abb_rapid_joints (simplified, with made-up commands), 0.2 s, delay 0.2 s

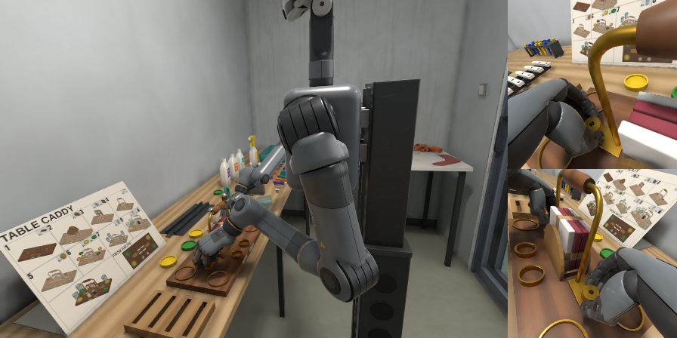R joints 25 77 -73 125 51 -15 27, 397 -137 50, -18 30 -94, 75 66 6, 22, tips 17 30 123, 25 68 125, 6 69 124, -13 40 66. L joints -20 13 -49 113 -48 -78 106, 398 95 51, 30 -17 -94, -63 -78 -6, 20, tips 18 -31 122, 25 -66 124, 6 -68 124, -13 -41 64. Torso joints 738. Base. Camera 16 722 545, 30 -91 -27, -95 -29 -6
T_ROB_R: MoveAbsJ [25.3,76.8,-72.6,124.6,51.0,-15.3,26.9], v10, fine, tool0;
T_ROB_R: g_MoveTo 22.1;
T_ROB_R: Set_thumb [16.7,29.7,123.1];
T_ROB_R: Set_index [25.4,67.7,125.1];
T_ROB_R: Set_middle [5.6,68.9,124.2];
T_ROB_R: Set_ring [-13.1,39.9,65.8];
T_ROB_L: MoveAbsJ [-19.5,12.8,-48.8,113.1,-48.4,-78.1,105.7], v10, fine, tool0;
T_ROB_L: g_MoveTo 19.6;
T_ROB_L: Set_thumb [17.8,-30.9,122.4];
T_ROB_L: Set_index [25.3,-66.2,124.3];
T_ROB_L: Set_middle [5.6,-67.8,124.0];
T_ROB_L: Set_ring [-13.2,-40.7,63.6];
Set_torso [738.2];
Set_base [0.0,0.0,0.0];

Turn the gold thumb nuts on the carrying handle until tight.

T_ROB_R: MoveAbsJ [-4.8,64.1,-49.5,126.2,8.2,-29.1,64.2], v800, fine, tool0;
T_ROB_R: g_MoveTo 5.3;
T_ROB_R: Set_thumb [18.4,37.7,120.9];
T_ROB_R: Set_index [24.4,60.1,123.3];
T_ROB_R: Set_middle [5.6,65.8,123.4];
T_ROB_R: Set_ring [-13.1,39.9,61.7];
T_ROB_L: MoveAbsJ [-18.2,28.7,-47.9,121.4,-32.9,-62.6,91.2], v400, fine, tool0;
T_ROB_L: g_MoveTo 4.6;
T_ROB_L: Set_thumb [17.0,-38.9,119.6];
T_ROB_L: Set_index [25.3,-60.9,123.0];
T_ROB_L: Set_middle [5.6,-63.4,123.1];
T_ROB_L: Set_ring [-13.2,-40.8,58.9];
